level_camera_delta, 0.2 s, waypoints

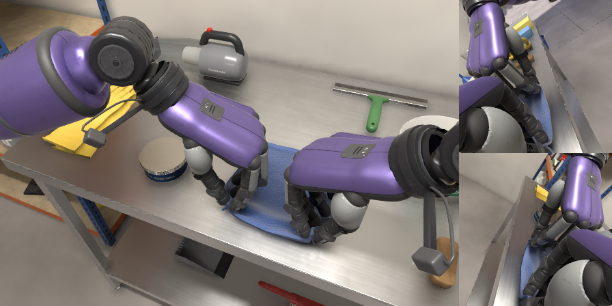R 132 559 332, -1 100 1, -75 -1 66, 0, tips 26 69 218, 37 95 220, 7 92 219, -22 88 213, -48 91 191. L -24 560 409, 1 100 0, -98 1 20, 0, tips 26 -69 219, 37 -95 220, 7 -91 221, -22 -88 213, -48 -92 191. Camera 620, -3 73 69, 100 4 0

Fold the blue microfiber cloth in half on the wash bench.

R500483503501500501500t507553474i498470487m501487493r500500500l500500500 L502484503500500500500t506450477i497530488m501515492r500500500l500499500
